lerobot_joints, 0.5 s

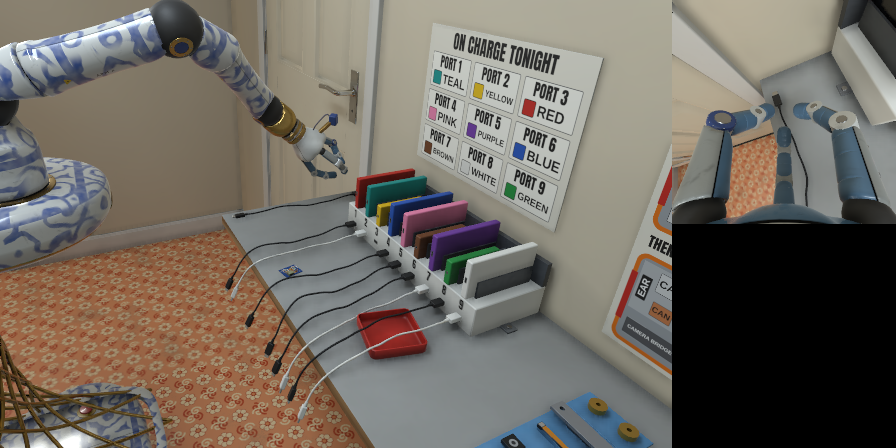R joints 14 67 37 82 57 -33 63, 778 66 876, 74 -7 -67, -55 -63 -54, 26, tips 0 -21 146, 18 10 146, -18 11 146. Torso joints 578. Base. Camera 201 -1005 1367, 42 77 -47, 89 -46 4
{"j1.pos": 14.3, "j2.pos": 67.0, "j3.pos": 37.3, "j4.pos": 81.8, "j5.pos": 56.6, "j6.pos": -33.2, "j7.pos": 62.8, "grip.pos": 18, "thumb_x.pos": 0.0, "thumb_y.pos": -20.8, "thumb_z.pos": 145.9, "index_x.pos": 18.2, "index_y.pos": 10.2, "index_z.pos": 146.3, "middle_x.pos": -18.3, "middle_y.pos": 10.8, "middle_z.pos": 146.3, "t1.pos": 577.7, "forward.pos": 0.0, "left.pos": 0.0, "turn_left.pos": 0.0}

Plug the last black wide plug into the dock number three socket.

{"j1.pos": 17.4, "j2.pos": 70.8, "j3.pos": 45.1, "j4.pos": 77.1, "j5.pos": 64.0, "j6.pos": -32.4, "j7.pos": 84.0, "grip.pos": 18, "thumb_x.pos": 0.0, "thumb_y.pos": -20.9, "thumb_z.pos": 145.9, "index_x.pos": 18.3, "index_y.pos": 10.3, "index_z.pos": 146.3, "middle_x.pos": -18.3, "middle_y.pos": 10.8, "middle_z.pos": 146.3, "t1.pos": 577.8, "forward.pos": -0.1, "left.pos": 0.0, "turn_left.pos": 0.0}
